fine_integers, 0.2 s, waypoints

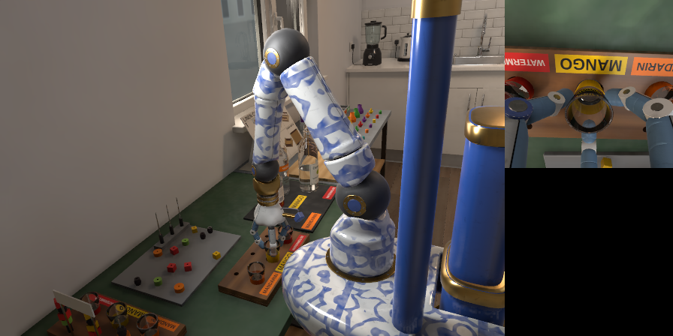R 336 -81 67, 0 0 -100, 45 89 0, 40, tips 0 -28 147, 24 15 147, -24 14 146. Base. Camera -103 709 707, 48 -79 -39, -87 -48 -9
33564,-8100,6749,7350,30539,46,3971,0,-2789,14665,2423,1467,14652,-2357,1386,14599,0,0,0

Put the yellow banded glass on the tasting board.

33573,-8096,5827,7338,30512,59,2466,0,-1823,14290,1236,700,14176,-1399,807,14259,12,7,1
